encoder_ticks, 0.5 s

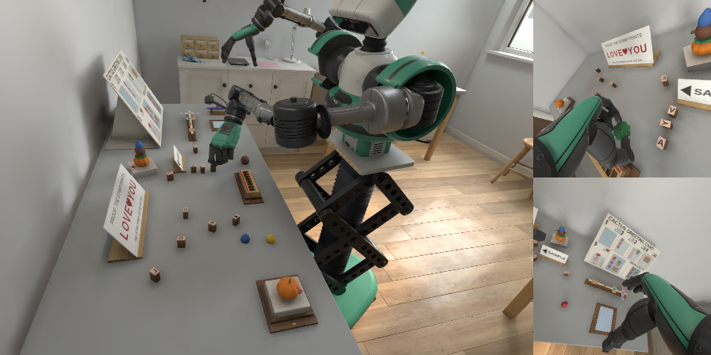R joints 79 118 -45 138 -87 74 -138, 343 -384 306, 1 0 -100, 97 -26 1, 96, tips 15 -12 123, 21 106 124, 4 106 125, -13 107 122, -28 104 102. L joints 88 3 -97 87 56 -110 137, 463 -40 64, 0 -1 -100, -58 -81 1, 17, tips 17 -23 108, 17 -65 108, 7 -45 66, -10 -42 58, -22 -41 53. Torso joints 243. Base. Camera 583 775 550, -28 -80 -54, -96 26 10
2946,3391,1537,3620,1055,2885,482,96,15,-12,123,21,106,124,4,106,125,-13,107,122,-28,104,102,3044,2080,946,3039,2688,796,3607,17,17,-23,108,17,-65,108,7,-45,66,-10,-42,58,-22,-41,53,243,0,0,2048

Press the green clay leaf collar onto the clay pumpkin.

2947,3391,1540,3621,1056,2888,483,96,15,-12,123,21,106,124,4,106,125,-13,107,122,-28,104,102,3073,2124,921,3097,2711,816,3614,2,16,-31,103,19,-54,103,7,-45,64,-10,-43,56,-21,-42,51,242,0,0,2048
